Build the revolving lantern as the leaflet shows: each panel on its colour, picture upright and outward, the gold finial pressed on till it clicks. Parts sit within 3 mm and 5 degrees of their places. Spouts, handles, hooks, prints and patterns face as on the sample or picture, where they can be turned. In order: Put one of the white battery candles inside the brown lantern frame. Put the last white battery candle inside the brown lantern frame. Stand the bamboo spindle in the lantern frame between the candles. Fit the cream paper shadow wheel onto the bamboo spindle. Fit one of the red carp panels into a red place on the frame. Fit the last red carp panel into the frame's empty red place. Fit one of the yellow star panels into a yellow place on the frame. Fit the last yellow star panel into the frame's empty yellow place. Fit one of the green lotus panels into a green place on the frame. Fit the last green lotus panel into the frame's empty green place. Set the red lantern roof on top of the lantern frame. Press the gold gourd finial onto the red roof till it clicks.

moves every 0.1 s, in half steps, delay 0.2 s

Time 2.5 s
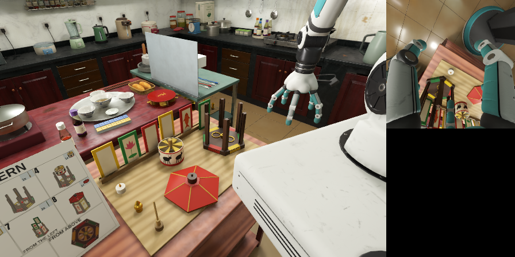C534 R585603421500600498407499463144t500420647i576475647m547564647r453564647l424475647e578457364

R432604507498500500500t500505500i490504500m494491500r506491500l510504500
R434604507t500505500i490504500m494491500r506491500l510504500
R438596505498500500500t500506500i490503500m493491500r507491500l510503500
R448582503t500507500i489503500m493491500r507491500l511503500
R468560503t500508500i489503500m493491500r507491500l511503500
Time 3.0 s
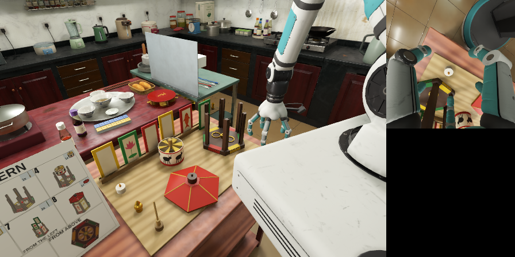C534 R567631424501600495407499463116t500430647i561480647m538552647r462552647l439480647e568476382

R486540500t500508500i489503500m493491500r507491500l511503500
R496520498t500509500i489504500m493491500r507491500l511504500
Rt500509500i489504500m493490500r507490500l511504500
R502498500t500509500i495502500m497495500r503496500l505502500
Rt500509500i495502500m497495500r503495500l505502500
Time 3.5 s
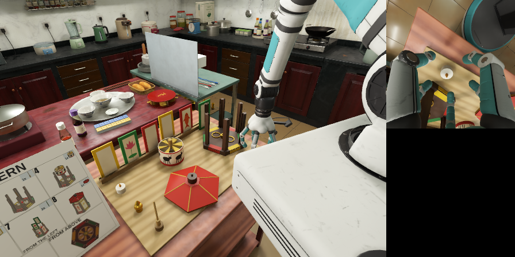C534 R562641424501600495407499463086t500443647i546485647m528539647r472539647l454485647e565484387

Rt500510500i496501500l504501500
Rt500501499i497501499m498498499r502498499l503501499
Rt500508498i487504497m492490497r508489497l513504497
Rt500502500i499500500m499500500r501499500l501500500
R502498498t500504500
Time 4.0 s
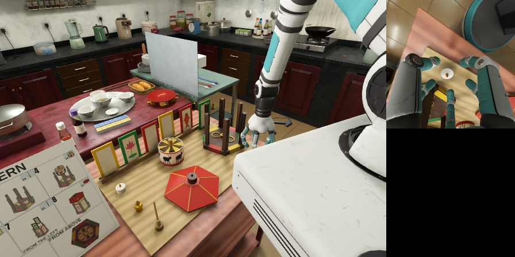C534 R562641424501600495407499463070t500453646i539488646m524533646r476533646l461488646e565484387

R502496496t500502501
Rm502502500
R502498498
Rr499501500
hold
Rt500503500i505498500m496495502r499501500l501500500
